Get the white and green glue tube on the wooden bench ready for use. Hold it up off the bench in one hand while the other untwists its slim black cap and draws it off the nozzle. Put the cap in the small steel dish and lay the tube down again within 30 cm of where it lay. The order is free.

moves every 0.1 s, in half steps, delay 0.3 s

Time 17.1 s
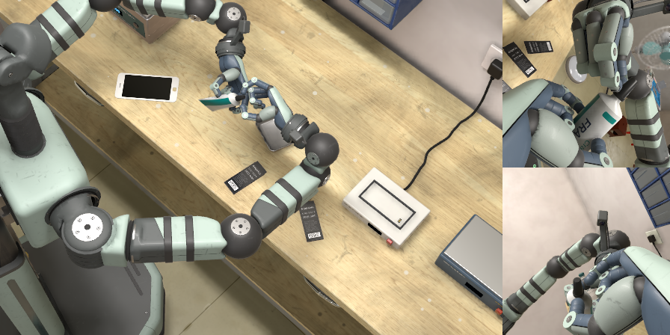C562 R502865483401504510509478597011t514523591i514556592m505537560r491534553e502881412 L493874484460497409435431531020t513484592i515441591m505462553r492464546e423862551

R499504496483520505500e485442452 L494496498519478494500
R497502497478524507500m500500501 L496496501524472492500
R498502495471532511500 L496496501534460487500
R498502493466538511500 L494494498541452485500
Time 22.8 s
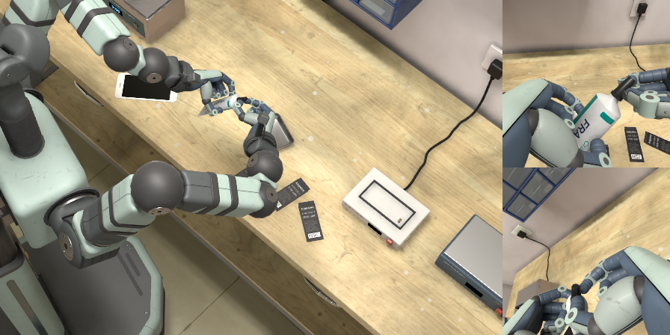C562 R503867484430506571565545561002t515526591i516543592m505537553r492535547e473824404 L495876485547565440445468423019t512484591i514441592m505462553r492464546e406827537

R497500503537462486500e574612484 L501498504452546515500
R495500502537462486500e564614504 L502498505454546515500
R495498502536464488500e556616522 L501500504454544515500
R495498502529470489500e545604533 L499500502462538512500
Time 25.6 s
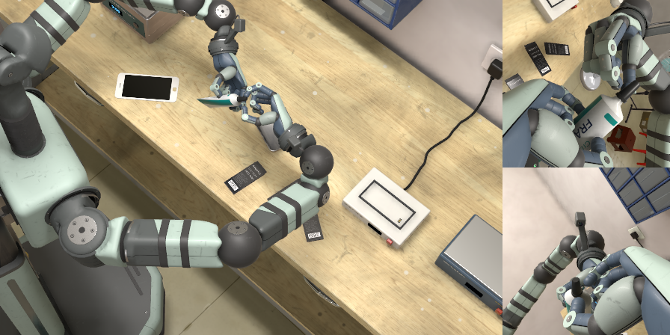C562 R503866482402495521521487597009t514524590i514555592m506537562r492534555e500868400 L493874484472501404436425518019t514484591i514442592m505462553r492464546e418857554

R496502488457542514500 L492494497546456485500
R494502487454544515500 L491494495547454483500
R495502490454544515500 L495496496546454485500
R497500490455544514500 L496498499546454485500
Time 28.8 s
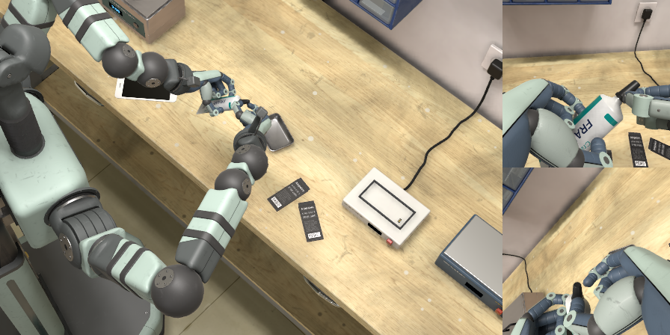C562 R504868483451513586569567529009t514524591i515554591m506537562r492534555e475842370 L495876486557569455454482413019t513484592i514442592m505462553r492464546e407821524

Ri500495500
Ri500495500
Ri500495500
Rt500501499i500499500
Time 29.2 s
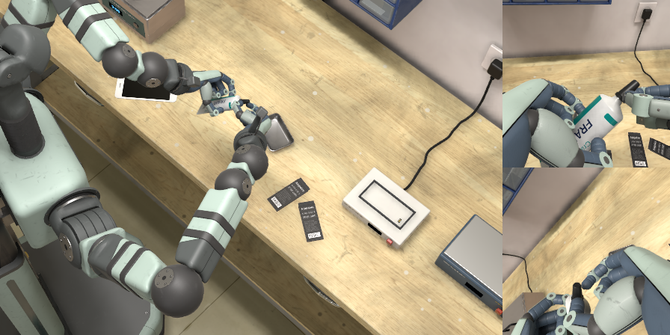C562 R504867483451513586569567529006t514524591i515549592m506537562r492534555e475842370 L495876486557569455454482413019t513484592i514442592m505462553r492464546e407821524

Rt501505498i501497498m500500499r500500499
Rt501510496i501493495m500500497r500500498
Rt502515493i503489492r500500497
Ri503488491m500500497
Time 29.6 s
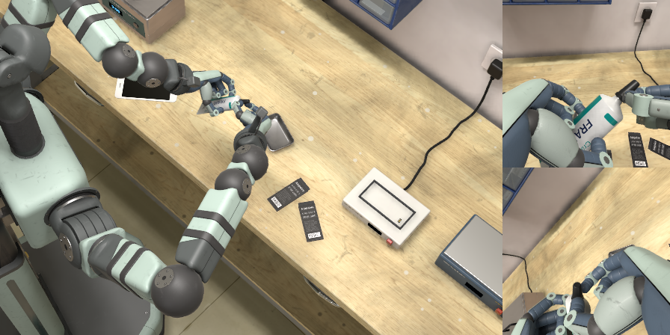C562 R504868483451513586569567529004t514524591i516545592m506537562r492534555e475842370 L495876486557569455454482413019t513484592i514442592m505462553r492464546e407821524

Rt502516491i503487490m500500497r500500498
Rr500500498
Rm500500497r500500498
Rr500500498
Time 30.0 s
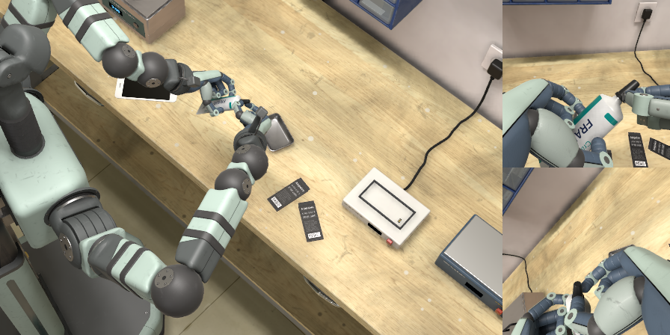C562 R504867483451513586569567529003t515525591i516545592m506537559r492534552e475842370 L495876486557569455454482413019t513484592i514442592m505462553r492464546e407821524

hold
R497500501503500499500m500500498r500501498 L496498501497502501500
R497500503508494496500e514520497 L496498501492508504500
R497498503515486493500 L497496501485514505500
R499500504527476489500m500501498r500501499 L501498504471524511500
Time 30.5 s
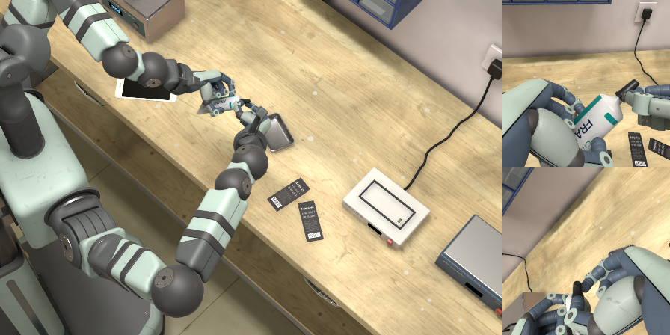C562 R504868483451513586569566529003t515526591i516545592m506537555r492534549e475842370 L495876486556569454453481414019t514484592i514442592m505462553r492464546e407821524

R499500504540468484500 L500498506460534516500
R499500504545462482500 L499500508455540518500
R499498504545460480500 L500500506453542519500
R497498501548460479500t501518490i503485491r500501499 L501500504450542520500
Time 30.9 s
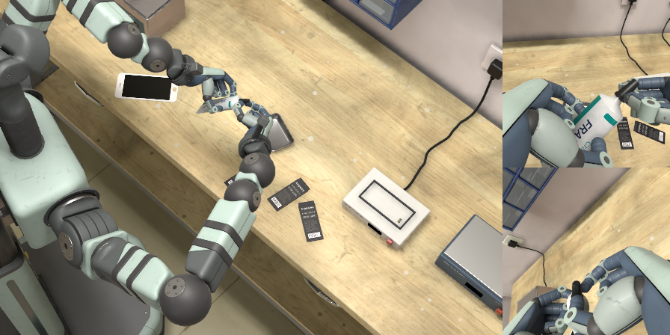C562 R504867483435499576566549557003t516526591i516545591m506538553r492535548e481851368 L495876485537559428440456433019t513484592i514442592m505462553r492464546e406828538

R498498499548460479500 L501500504450542520500
R497498501547460481500 L500502506451542518500
R497498503547458481500i503485490 L501504504453542519500
R495498502547458481500 L501504504452542521500
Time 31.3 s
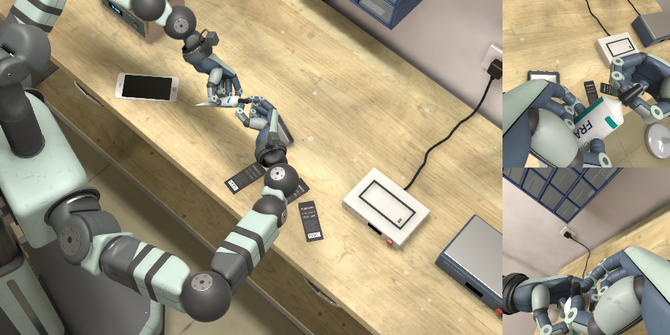C562 R504867483415488551549514586001t514527591i516544592m506538552r492536547e490861376 L494875485502529404434428476019t511484592i515442591m505462553r492464546e409843551

R493498502545460480500 L499506502452540521500
R493500502538466482500i503485489 L499506502457534519500
R494498500533472486500 L499504502467528516500
R494496500529476489500 L498502499470524513500
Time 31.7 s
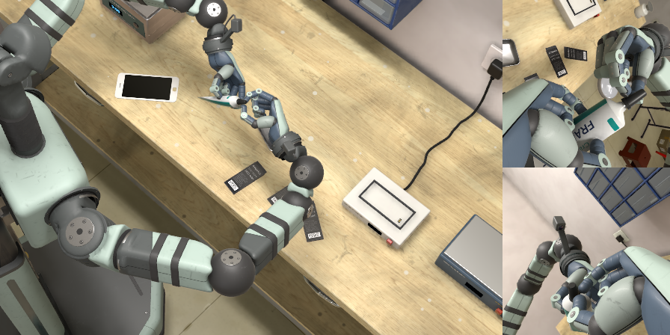C562 R503866482403489522524481595000t513528591i516544592m506538552r492536547e500877395 L494874485473497404444419518019t511484592i515442592m505462553r492464546e419858552

R496496499524480492500 L496502499474520512500
R499494497517484493500 L498502499480516510500
R499492496510490495500 L496500499487510506500
R499490496t503515492i503488491
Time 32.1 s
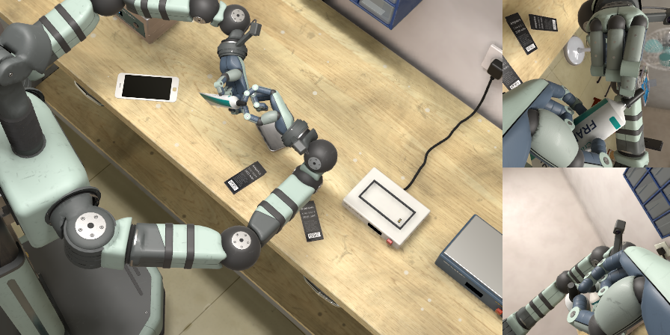C562 R503867482400495502504459591000t513528591i516544592m506538552r492536547e501895414 L494874485457472414458422547020t513484592i514441592m505462553r492464546e427868548

L497498497
hold
R494496500t503515492i503488491
hold
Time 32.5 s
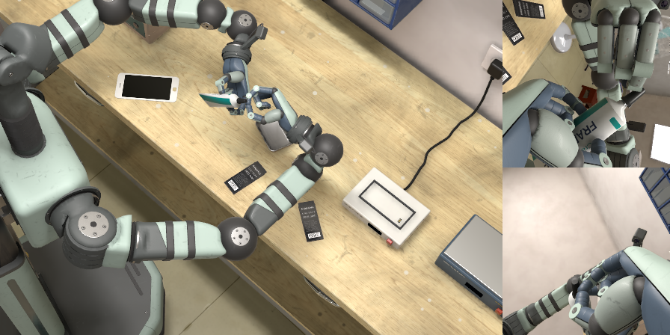C562 R504866481400497498499455589000t514533589i516540590m506538552r492536547e500897418 L493874485454466418462424553019t512484592i515443591m505462553r492464546e429871546

R496498501t503515491 L496498501500500500500
R497500501
R500502500t502510494i502492494m500501498r500501498 Lt502493496
R501502498497502501500t502505497i501496497 L498498499503498499500
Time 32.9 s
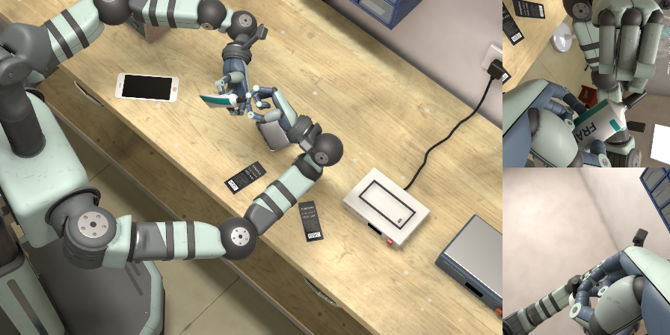C562 R505866481400497498499455589000t514533590i516541591m506538552r492536547e500897418 L493874485454466418462424553019t512484592i515443591m505462553r492464546e429871546

R503504499495504502500t501500499i500500499 L496498499503496497500
R501504498490510503500t501499500i500502500m500500501r499500500 L496498501508492494500
R496502499485516505500t500495500i499508501m500498505r500499504e506476470 L496498501513486492500
R493500495482518508500t500491502i498513501m500498509r500497508 L496496501517482489500
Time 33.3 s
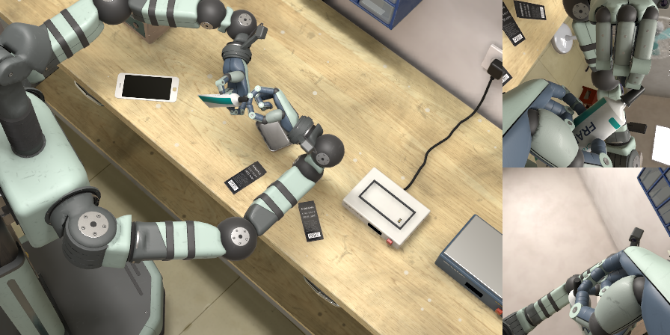C562 R506867481400496499501457590000t514533590i517541591m506539551r492537545e500898417 L494874485454468417461424551019t513484592i515443591m505462553r492464546e429870547

R492500493480520510500t500491501i498513501m500499506r500498506e508434437 L496496501519480488500
R494502494478522509500t500494500i499508500m499500505r500499505e501422422 L496496501519480488500i501508497
R494504492477524511500i500503500m499500504r500500504e491426418 L496496501519480488500
R496504494477524511500e484440426 L496496501521480488500
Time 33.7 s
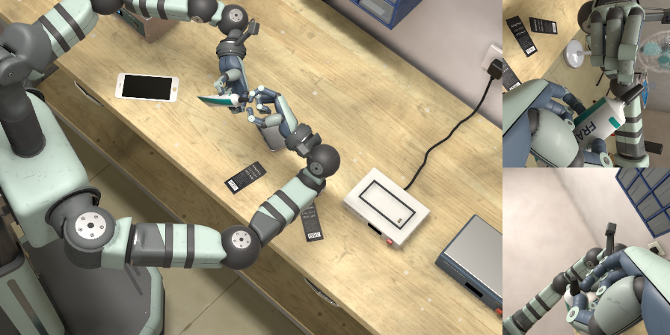C562 R505867481402490515517471594009t514524591i515555592m506537558r491534552e502887406 L494874485465484408448422534019t513484592i515443591m505462553r492464546e423865551

R493504495473528511500t500501500i500499500m500500502 L495494502525474483500
R491502495465538515500 L495494502533466480500
R490500492460544517500 L493494502538462477500
R486500491458546517500 L494494500539462476500
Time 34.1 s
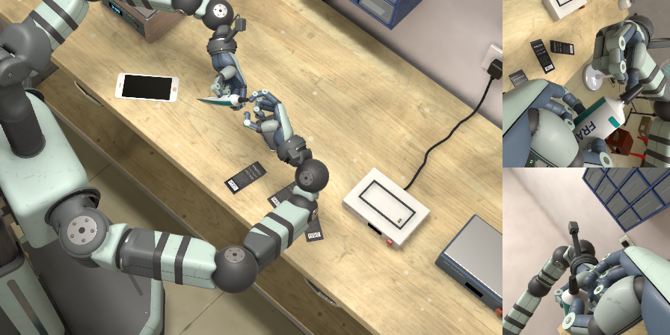C562 R505868480407487533534489593011t514523590i515556592m505537562r491534555e498871388 L494874485479500402437423513019t513484592i515443591m505462553r492464546e416858555

R488500493458544517500e443462428 L496494499536462477500
R490500499460544517500 L496496501535462479500
R492500499467536514500 L497496501530468481500
R492498499476526506500 L497496501520478486500
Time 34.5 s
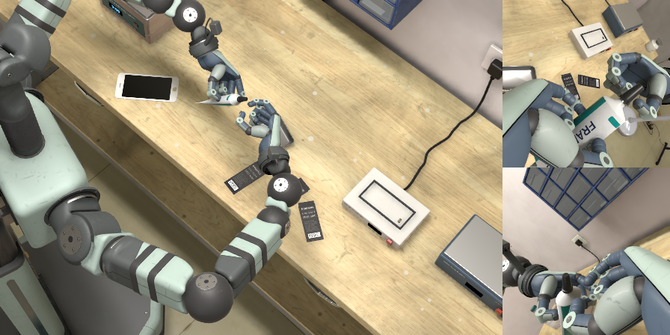C562 R504868480428492569565526571010t514523590i515555592m505537562r491534556e485859369 L494875485514532406426440469019t513484592i515443591m505462553r492464546e407846555

R496498501486516503500 L497498501511488493500
L497500501
hold
L498498499500500500500
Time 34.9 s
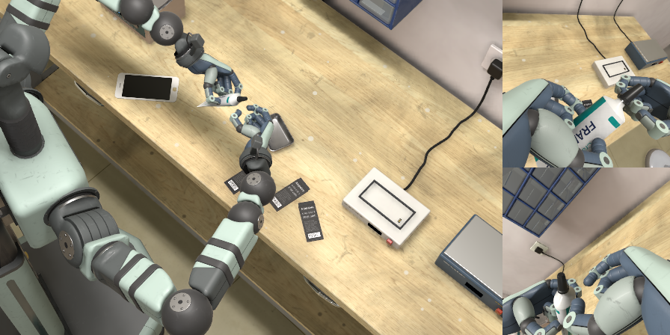C562 R503868480441499581574539555010t514523590i515555592m505537562r491534556e479855364 L495875486529543414427452451019t513484592i515443591m505462553r492464546e404839552

hold
L496498501
hold
R496496501
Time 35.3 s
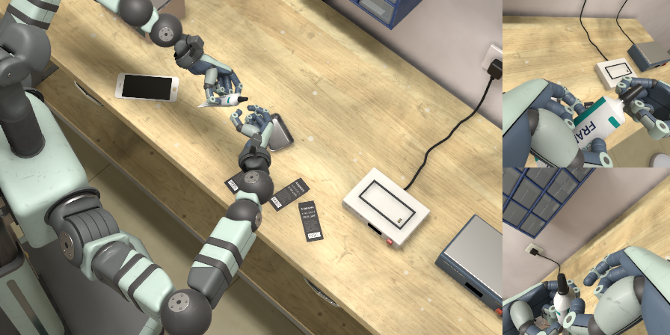C562 R504869480441499581574539554010t514523590i515555592m505537562r491534556e479855364 L495875486530543415427452451019t513484592i515443591m505462553r492464546e404839552

hold
hold
Rt500499500
R496496505498498499500t501500500i500499500
R497492509496498499500t501504498i501495498m500500499r500500499
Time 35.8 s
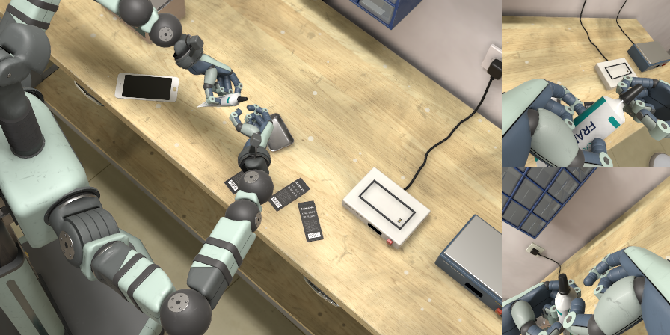C562 R504868480441499581574539554010t514523590i515555592m505537562r491534556e479855363 L495875486530543415427452451019t513484592i515443591m505462553r492464546e404839552

R497488514494496498500t500501500i500499500m500500501r500499500
R496486516494494498500t500505499i500496499m500500499r500500499
R497488514494496498500t500499501i500502501m500500501r500500501
R496490511496498499500
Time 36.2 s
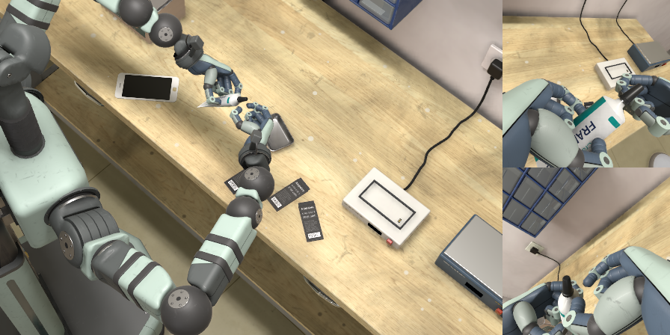C562 R503867482440502580574540555007t515525589i515553591m505537562r491534555e479852366 L495875486530543415427452451019t513484592i515443591m505462553r492464546e404839552

R498494506498498499500i500502501
hold
hold
Rt500502500i500498500r500500499
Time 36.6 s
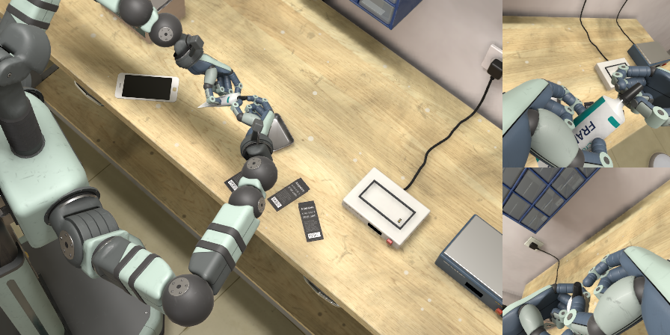C562 R503865484438504578572541555008t515525590i515554592m505536562r491534556e480849369 L495875486530543415427452451019t513484592i515443591m505462553r492464546e404839552

R496498501t500505500i500495500
Ri500495500
Rt500499500i501495500 Lt500493495i501508498
Rt500497500i501495500
Ri501495500
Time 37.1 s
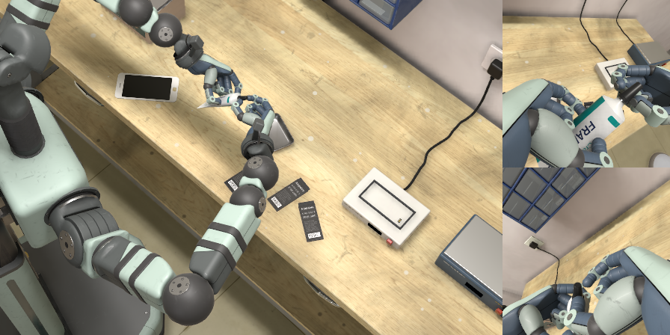C562 R503865484438504578572541556004t515527591i515551592m505537563r491534555e480849369 L495875486530543415427452451019t514484592i514442591m505462553r492464546e404839552

Ri500495499
Rt500502499i500498498
Rt501508497i501494496m500500498r500500499
Rt501513494i502490493m500500497r500500497
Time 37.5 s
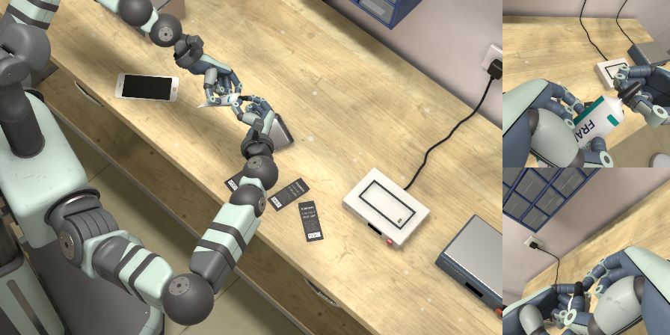C562 R503865484438504578572541556004t515525591i516546592m505536563r491534555e480849369 L495875486530543415427452451019t513483591i514441592m505462553r492464546e404839552

Rt501511495i502490494
Rt501513494i502488493m500500497
Ri502488492r500500498
Rt502513494m500500497r500500498
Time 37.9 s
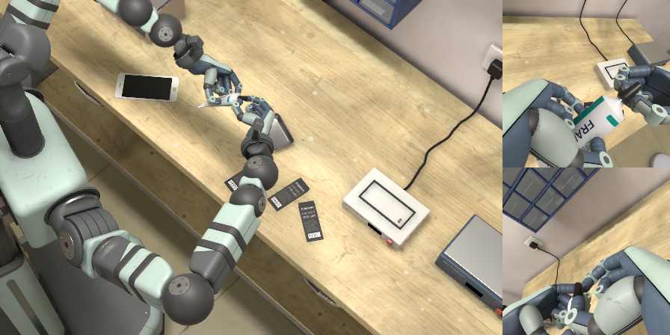C562 R503865484438504578572541556002t515526590i516546592m505537560r491534553e480849369 L495875486530543415427452451019t513483591i514441592m505462553r492464546e404839552

Rt502514493i503487491r500500498
Rm500500497r500500498
Rr500501498
R497500501t502515493i503486491m500500498r500501498
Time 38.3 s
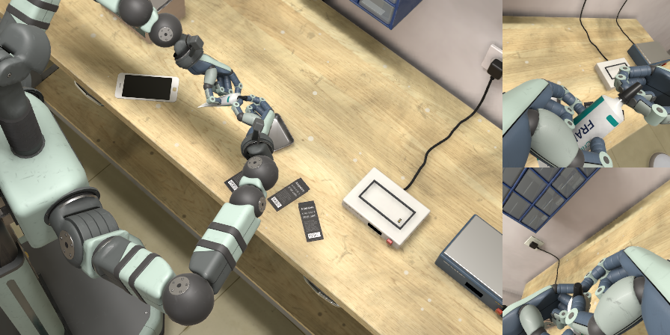C562 R503865484438504578572541556002t514526591i516545592m505537557r491534551e480849369 L495875486530543415427452451019t513483591i514441592m505462553r492464546e404839552

Rt502516492m500500498r500501498
Rm500501498
R496500501i503486490r500501499
Rt502516491
